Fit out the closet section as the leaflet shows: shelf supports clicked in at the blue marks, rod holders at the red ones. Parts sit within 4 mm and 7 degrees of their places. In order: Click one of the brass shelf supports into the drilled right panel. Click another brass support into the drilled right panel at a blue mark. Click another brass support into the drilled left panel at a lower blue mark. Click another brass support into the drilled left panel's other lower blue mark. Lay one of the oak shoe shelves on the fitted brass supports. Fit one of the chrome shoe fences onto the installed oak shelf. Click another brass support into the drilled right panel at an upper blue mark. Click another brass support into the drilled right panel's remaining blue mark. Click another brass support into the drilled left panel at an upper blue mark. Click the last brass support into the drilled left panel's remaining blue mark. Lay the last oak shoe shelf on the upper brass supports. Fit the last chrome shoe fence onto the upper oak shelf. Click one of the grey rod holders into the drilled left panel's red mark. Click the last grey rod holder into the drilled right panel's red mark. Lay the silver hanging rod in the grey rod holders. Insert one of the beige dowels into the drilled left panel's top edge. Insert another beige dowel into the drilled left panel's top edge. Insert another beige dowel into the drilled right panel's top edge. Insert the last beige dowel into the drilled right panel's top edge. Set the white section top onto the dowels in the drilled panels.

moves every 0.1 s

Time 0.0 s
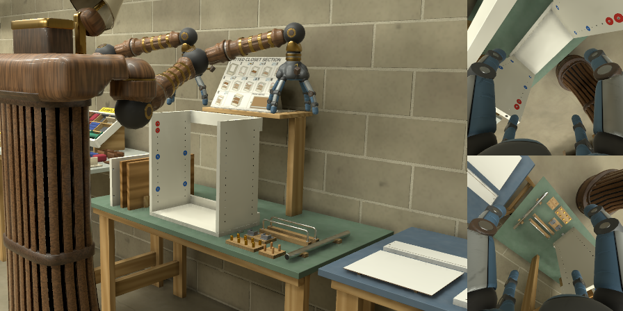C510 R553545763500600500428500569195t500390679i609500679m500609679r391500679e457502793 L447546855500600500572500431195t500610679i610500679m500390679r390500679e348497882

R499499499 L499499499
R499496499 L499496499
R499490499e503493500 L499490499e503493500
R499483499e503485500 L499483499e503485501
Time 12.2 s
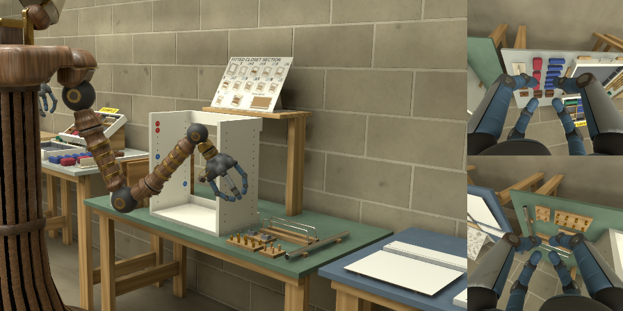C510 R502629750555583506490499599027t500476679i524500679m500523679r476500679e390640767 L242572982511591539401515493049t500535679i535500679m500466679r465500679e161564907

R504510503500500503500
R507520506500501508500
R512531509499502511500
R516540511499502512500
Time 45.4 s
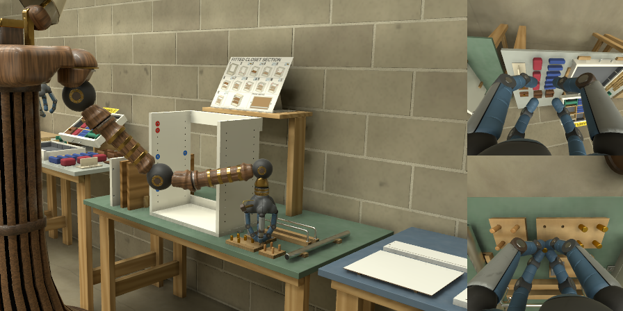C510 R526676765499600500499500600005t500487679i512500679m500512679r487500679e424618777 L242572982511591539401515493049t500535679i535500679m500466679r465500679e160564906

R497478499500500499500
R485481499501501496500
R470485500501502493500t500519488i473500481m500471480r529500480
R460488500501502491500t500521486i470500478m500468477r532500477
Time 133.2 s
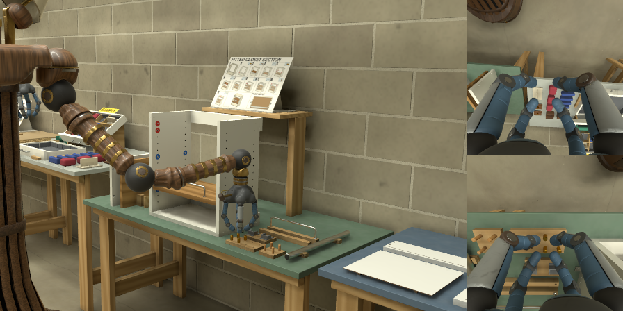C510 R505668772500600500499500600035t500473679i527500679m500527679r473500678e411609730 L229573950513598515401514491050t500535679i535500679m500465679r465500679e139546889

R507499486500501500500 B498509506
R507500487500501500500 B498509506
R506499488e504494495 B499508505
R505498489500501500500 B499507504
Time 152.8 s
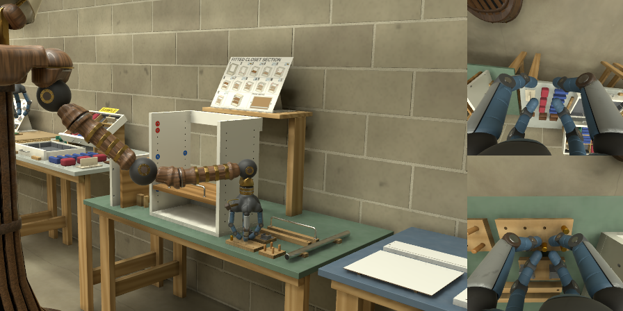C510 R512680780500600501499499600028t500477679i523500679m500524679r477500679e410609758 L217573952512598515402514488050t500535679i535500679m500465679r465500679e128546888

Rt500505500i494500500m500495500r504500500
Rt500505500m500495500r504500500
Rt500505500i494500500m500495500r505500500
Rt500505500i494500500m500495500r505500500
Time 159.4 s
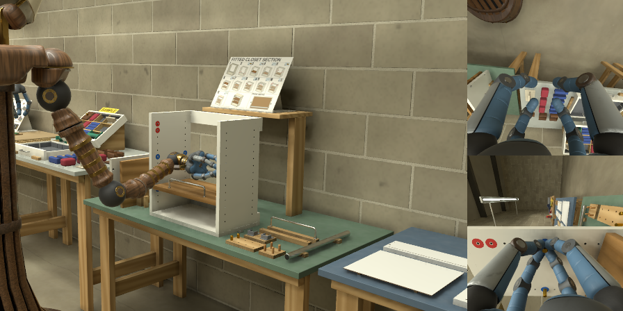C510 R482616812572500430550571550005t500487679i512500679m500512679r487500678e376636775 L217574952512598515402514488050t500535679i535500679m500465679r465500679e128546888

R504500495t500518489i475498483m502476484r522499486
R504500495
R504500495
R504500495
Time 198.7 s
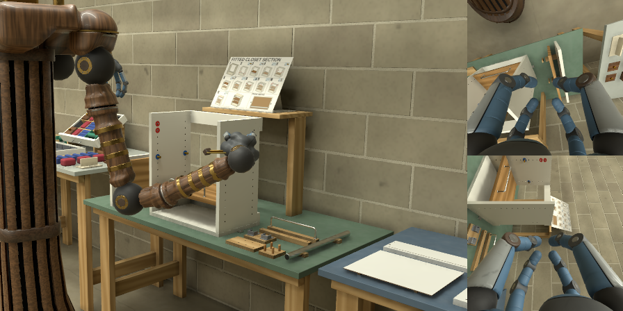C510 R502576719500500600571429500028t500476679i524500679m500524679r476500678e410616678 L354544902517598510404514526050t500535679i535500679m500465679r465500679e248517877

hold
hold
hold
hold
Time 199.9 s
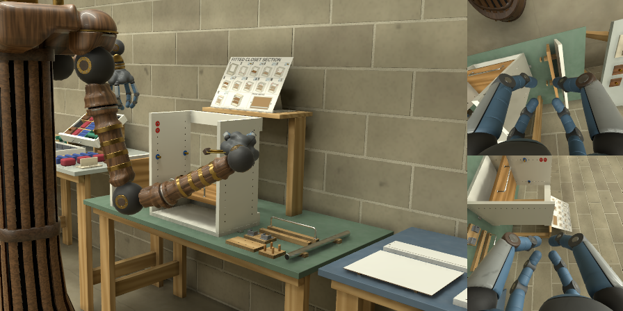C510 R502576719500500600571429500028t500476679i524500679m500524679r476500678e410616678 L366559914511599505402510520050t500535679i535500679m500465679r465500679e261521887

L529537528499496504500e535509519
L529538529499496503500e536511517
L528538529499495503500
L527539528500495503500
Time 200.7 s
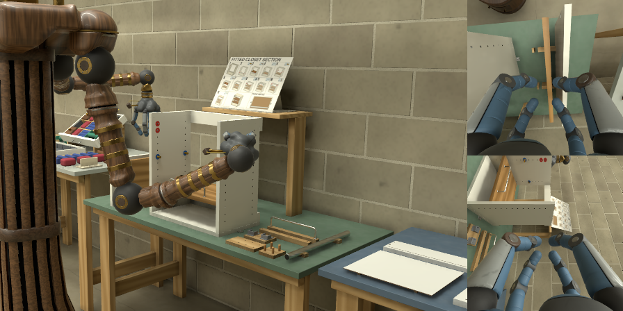C510 R502576719500500600571429500028t500476679i524500679m500524679r476500678e410616678 L390596941501600499400501505050t500535679i535500679m500465679r465500679e294532898

L517542526501495501500e533517503
L515538523501496500500e529516501
L509530513501497500500e520512500
L503521505
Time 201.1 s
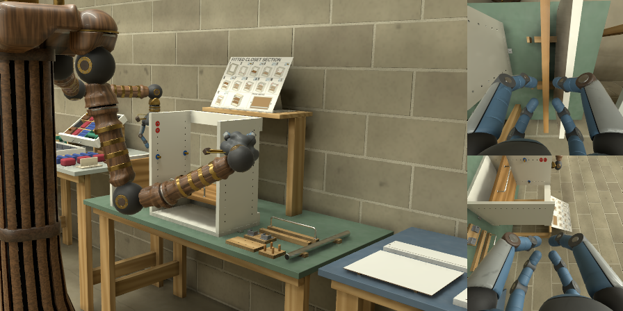C510 R502576719500500600571429500028t500476679i524500679m500524679r476500678e410616678 L396614950499600498400499499050t500535679i535500679m500465679r465500679e306538899

L500511501
hold
hold
hold
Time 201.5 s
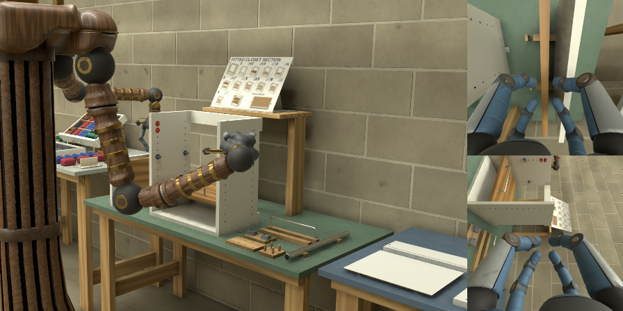C510 R501576719500500600571429500028t500476679i524500679m500524679r476500678e410616678 L396617951500600499400500499050t500535679i535500679m500465679r465500679e306540898

hold
hold
L500499498
hold
L500499499
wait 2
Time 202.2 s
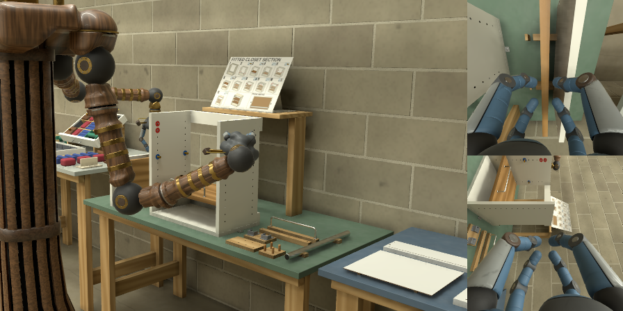C510 R502576719500500600571429500028t500476679i524500679m500524679r476500678e410616678 L397617951500600499400500499050t500535679i535500679m500465679r465500679e307540898

L500498498
L500500498
L500508499501500500500
L501518500
L501524500
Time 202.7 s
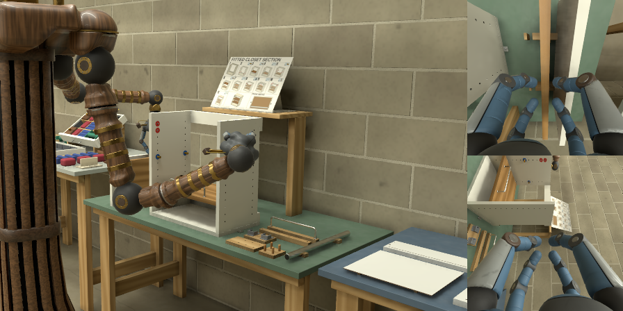C510 R502576719500500600571429500028t500476679i524500679m500524679r476500678e410616678 L397621951500600500400500499050t500535679i535500679m500465679r465500679e307542898

L500526499
L500523499501500499500e505510497
L500518499e504507498
L499509498
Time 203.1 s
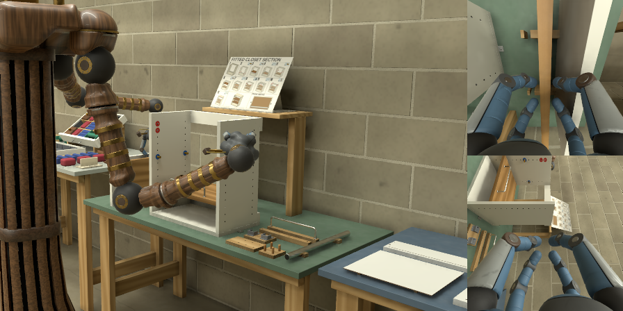C510 R502576719500500600571429500028t500476679i524500679m500524679r476500678e410616678 L397631952500600500400500499050t500535679i535500679m500465679r465500678e309547896

hold
Lr500500501
L500499499
Lt500498500i498500500m500503500r502500500
Lt500495500i496500500m500505500r506500500
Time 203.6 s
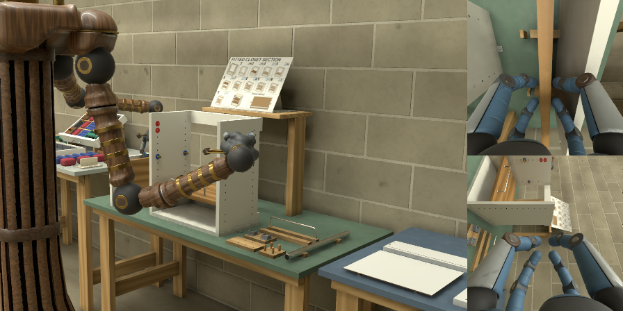C510 R502576719500500600571429500028t500476679i524500679m500524679r476500678e410616678 L397633951500600501400500499048t500534679i534500679m500466679r466500679e309547896

Lm500505500
Lt500495500i496500500m500505500r505500500
Lt500495500i496500500m500505500r506500500
Lt500495500i496500500m500506500r506501500
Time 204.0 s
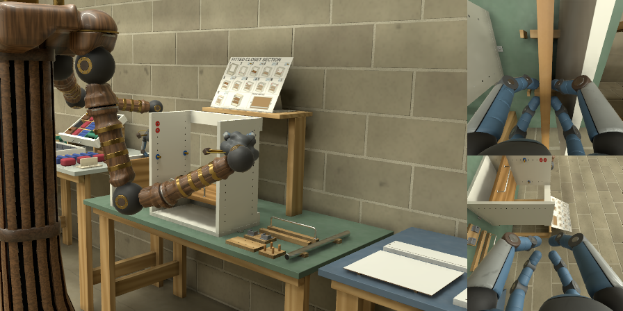C510 R502576719500500600571429500028t500476679i524500679m500524679r476500678e410616678 L397633951500600501400500499035t500527679i529500679m500472679r473500680e309547896

Lt500495500i495500500m500506499r506500499
Lt500495500i495500500m500506499r500500499
Lt500501500i495500500m500500499
Lt500498499i499501499m500503499r503500499
Lt500489494i487501493m499516492r518500492
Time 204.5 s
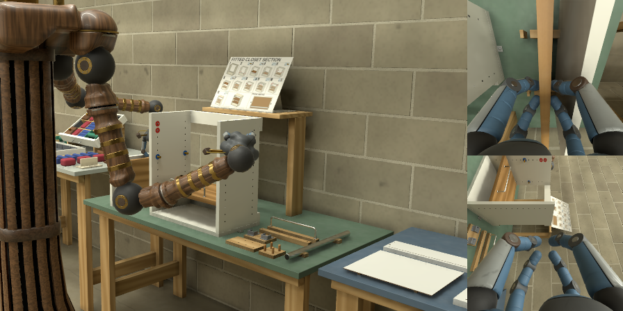C510 R502576719500500600571429500028t500476679i524500679m500524679r476500678e410616678 L397633952500600501400500499031t500525679i525499679m501475679r474500679e309547896

Lt500479488i474501484m499529483r530499483
Lt500474484i466501477m498535476r535498476
Li469504479m495532478r529495480
Li473509482m491529480r524491484
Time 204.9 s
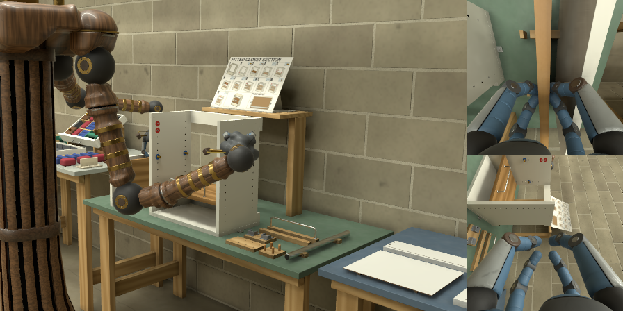C510 R502576719500500600571429500028t500476679i524500679m500524679r476500678e410617678 L397633951500600501400500499019t500520677i519494675m506481676r486506674e309548896

Li473511482m490530480r523490485
Li473512482m489530480r523489485
Lm494507500r523488485
Li473512482m493512494
Lm493513493
Lt500480487i472514482m492515492r522490485
Lm493514493
hold
Lt500481488m493514494
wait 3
R501495505496502496500t500494500i506500500m500506500r494500500 L500488499
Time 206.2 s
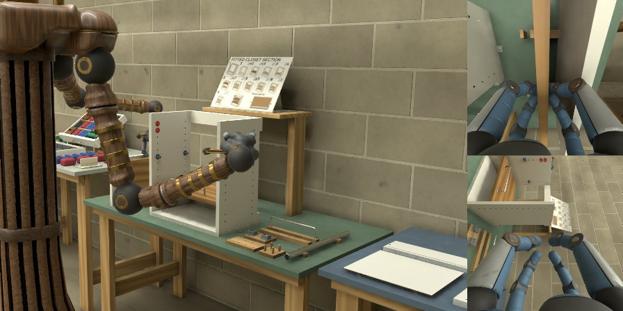C510 R502576719500500600571429500028t500476679i524500679m500524679r476500678e410616678 L397633951501600501400501499019t500518676i520493676m507480678r486505674e309548896

R503489514490503492500t500488500i512500500m500512500r488500500 L500479499
R503483522485504489500t500486500i515500500m500515500r485500500 L499472499
R504479527482506487500 L499466498
R504477531481508485500 L499465498
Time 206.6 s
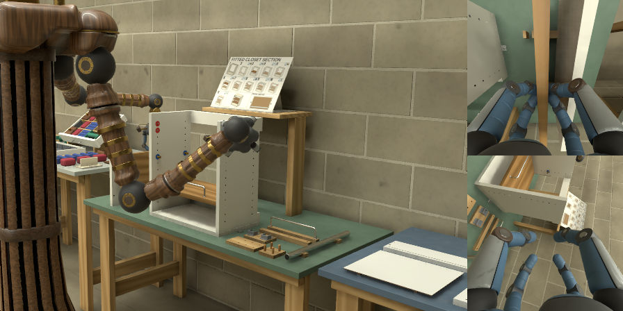C510 R504569731511524596557419514058t500461679i538500679m500539678r461500678e415615679 L397623951501600501400501499019t500517676i520492676m508479679r487504674e307544897

R503477533480508483500 L498465499e502483506
R504478535480508483500 L498463498e501481506
R504479536480508484500 L497456497499500499500e498482505
R502481537480509483500 L494452496498500498500e493481504
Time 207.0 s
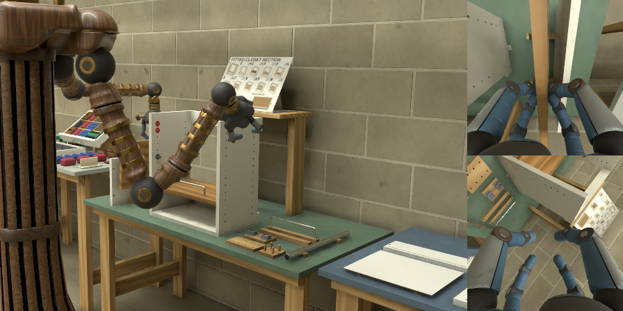C510 R507561748531548582538415536060t500461679i540500679m500540679r460500678e424612681 L396607951502600500400502499019t500517676i520492676m507479679r487504674e304537899

R501482538480509483500 L489450494497501496500e488481503
R500483540481510483500 L486449493496501495500e485483501
R498485542481510482500 L485450493496501495500e485484500
R495488540482510482500 L484452493496501495500e484485499
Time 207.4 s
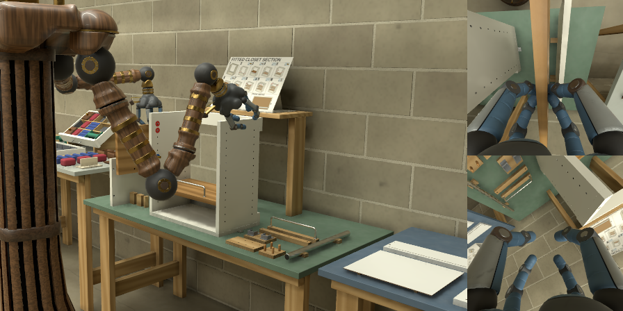C510 R508554766555558559523421557060t500461679i540500679m500540679r460500678e435607690 L391587949509599495400509500019t500517676i520492676m507479679r487504674e296530899

R492489537484510482500 L484453493495501494500e485485499
R486489533484510481500 L485452492495501494500e488487499
R481487528485510479500 L484451491495501494500e488489498
R476486522486509477500 L485451490494501493500e488486498
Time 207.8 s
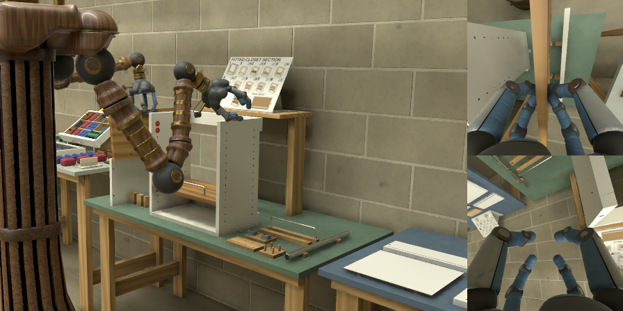C510 R503548779579550536510432572060t500461679i540500679m500540679r460500678e440604701 L384568946518598488402518500019t500517676i520492677m508479679r487504674e288525898

R472486517486508477500 L485450490494500493500e489486498
R468486514487508477500 L487449489494500494500e491485498
R467488512487507476500 L488451488494500494500e490473499
R467492514488506475500e481509505 L491451488494500493500e489471498
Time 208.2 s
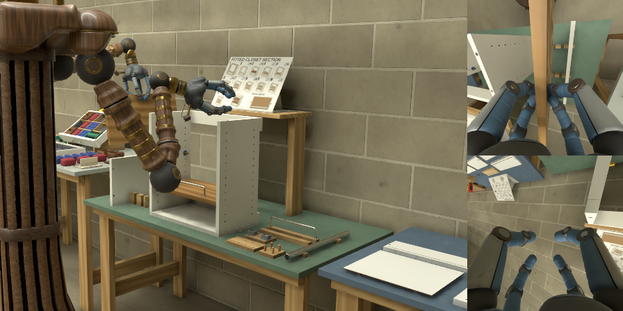C510 R490541786595523519496447585060t500461679i540500679m500540679r460500678e437604706 L379548942526595481404526498019t500517676i520492677m508478679r487504674e281516897

R468495516489506475500e470514504 L491450487494500493500e493480498
R468498520489506474500e481508503 L492450486493500493500e497485499
R468502523490505474500e482509496 L493451486492500493500e496479498
R471506525491504474500e485508495 L496451485493500493500e494472497
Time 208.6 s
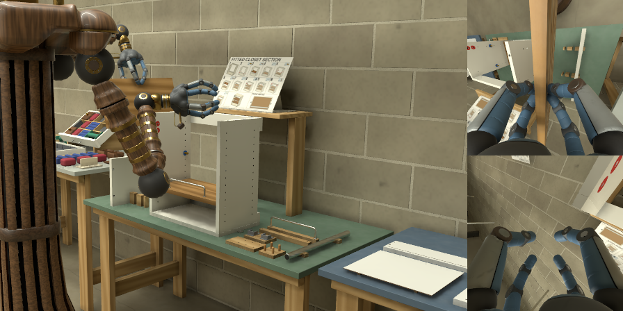C510 R476539796599488510486465593060t500461679i540500679m500540679r460500678e427609707 L376528936535590473406535495019t500516675i521492677m508478679r487504674e277507895

R471508527491503473500e496502496 L498451483493499493500e497477498
R472510529491503473500e507497499 L499452481492499493500e500486499
R473512530491503473500e514493505 L501454479492499493500e501491500
R474513531492502473500e519490509 L504458474491500493500e501496500
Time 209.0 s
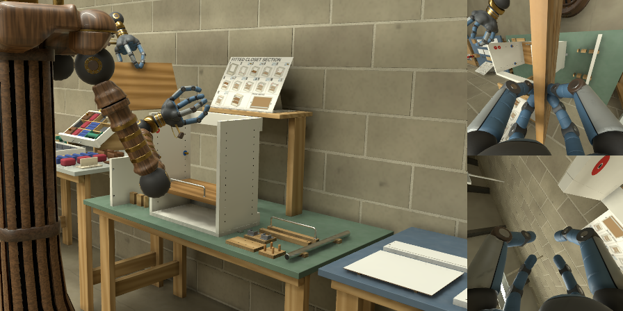C510 R463542809586450510480485597060t500461679i540500679m500540679r460500678e428609706 L377509927543584466410542490019t500516675i521492678m509478680r487504674e274498894

R475513532492502473500e521487513 L507463469490500492500
R476513531492502473500e522484517 L511470464490500492500e499506500
R477513530493502474500e522483519 L514478461490501492500e499512500
R477512530493501474500e522481522 L518487458491501492500e500520502
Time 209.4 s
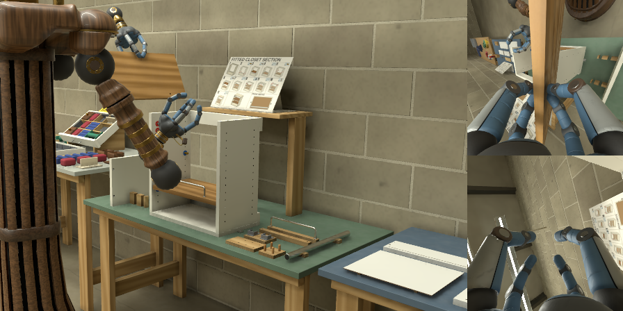C510 R451547824560421515481504598060t500461679i540500679m500540679r460500678e437603712 L383498911550575456414549485019t500516675i522492678m509478680r487504674e273499893

R478512531492501473500 L519493458491501492500e503530503
R479512531493501473500 L518498462491501493500e505529504
R479511531493500473500e511485516 L516501468493501494500e504526502
R479511531493500473500e518476526 L512502475494501495500e504521502
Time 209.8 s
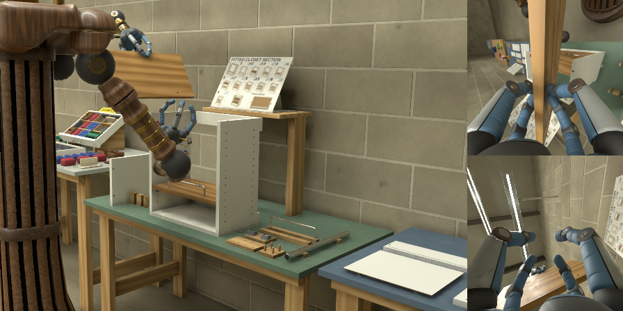C510 R439552839524406524488522597060t500461679i540500679m500540679r460500678e445595721 L391499895554567449417553482019t500516675i522492678m509478680r487504674e273508894

R479512530493500473500 L508501482495501496500e503518501
R480509531493500473500 L504499490e503513501
R479510531493499473500 L501498496497501497500e503510501
R480508529494499474500e515469529 Le502506501
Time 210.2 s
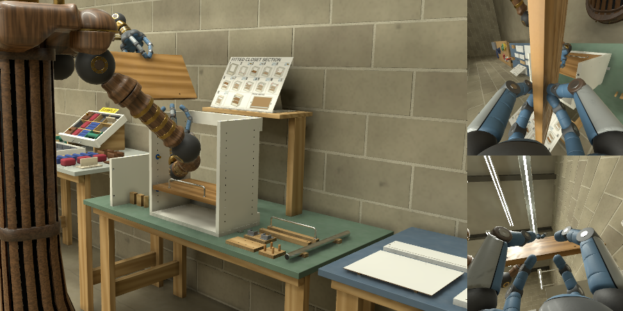C510 R428557854484407533499534594060t500461679i540500679m500540679r460500678e453582734 L393500892555565447418554481019t500516675i522492678m509477680r487504674e274511894

R482507526494499476500e513469527 L499496498498500498500
R486505520495499481500
R490503513496499487500 L499495498497500497500
R494501506498500492500 L498495498
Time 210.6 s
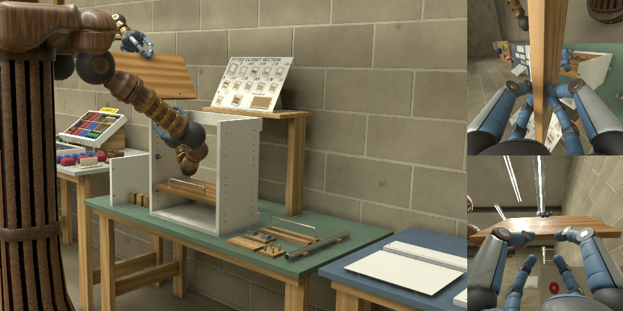C510 R422560863461416538507539592060t500461679i540500679m500540679r460500678e457571742 L393500892555564447419555481019t500516675i522492678m509477680r487504674e274511894

R498499501
R499499499499500499500
L499496498497500498500
hold
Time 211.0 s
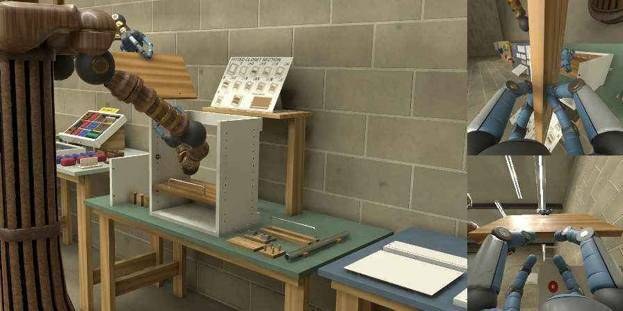C510 R422560864460417539507540592060t500461679i540500679m500540679r460500678e458570743 L393500892556563446419555480019t500516675i522492678m509477680r487504674e274512894

hold
hold
R499498497
R499498496 L498495496
R500498496
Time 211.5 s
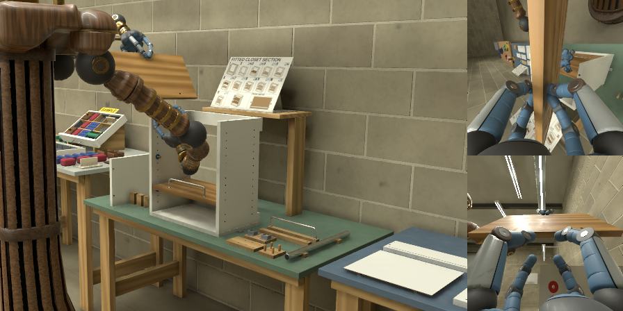C510 R422560863460417539507540592060t500461679i540500679m500540679r460500678e458570742 L393500892556563446419555480019t500516675i522492678m509477680r487504674e274512894

hold
hold
hold
R491489498500502501500
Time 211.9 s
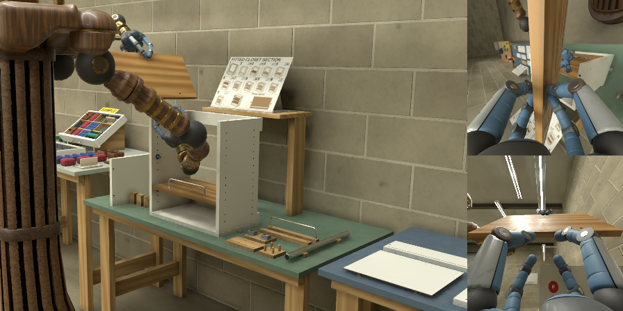C510 R422559863460417539508540591060t500461679i540500679m500540679r460500678e458570742 L393500892556563446419555480019t500516675i522492678m509477680r487504674e274512894

R484479498500505502500
R482474501500504502500
R484471504500503501500
R485469509
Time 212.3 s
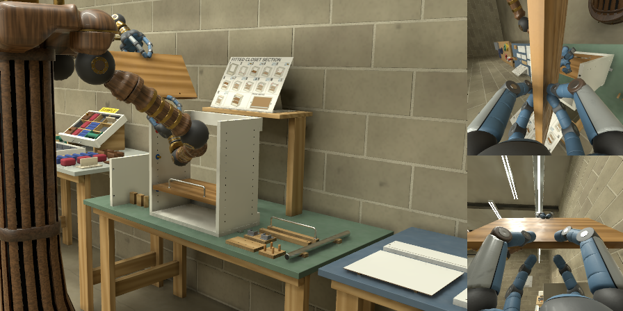C510 R414547866464416542512540591060t500461679i540500679m500540679r460500678e460570740 L393500891556563446419555480019t500516675i522492678m509477680r487504674e274512894

R486470512
R487470512
R487469512
R486469512
